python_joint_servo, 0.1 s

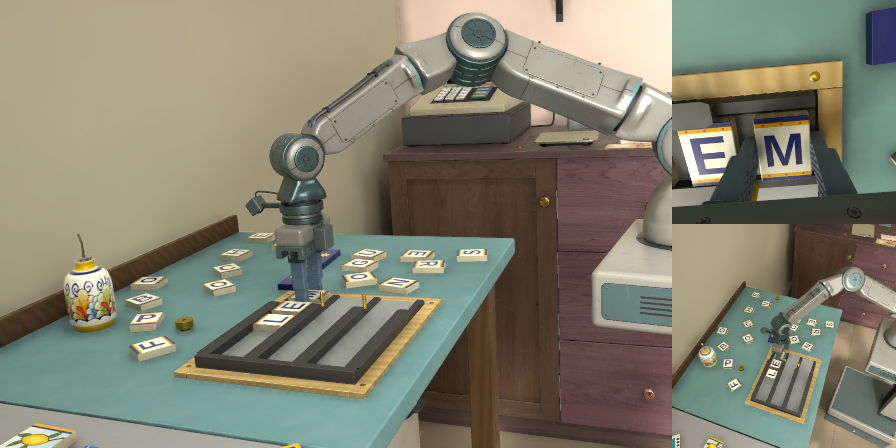R joints -14 59 40 72 -39 62 -130, 579 365 22, 1 0 -100, 14 -99 0, 41. Torso joints 561. Base. Camera -84 1309 398, 52 -82 -22, -85 -52 -8
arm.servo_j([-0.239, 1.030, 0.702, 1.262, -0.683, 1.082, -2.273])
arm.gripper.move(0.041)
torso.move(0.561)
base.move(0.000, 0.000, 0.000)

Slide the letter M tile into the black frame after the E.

arm.servo_j([-0.283, 1.052, 0.699, 1.211, -0.682, 1.104, -2.260])
arm.gripper.move(0.056)
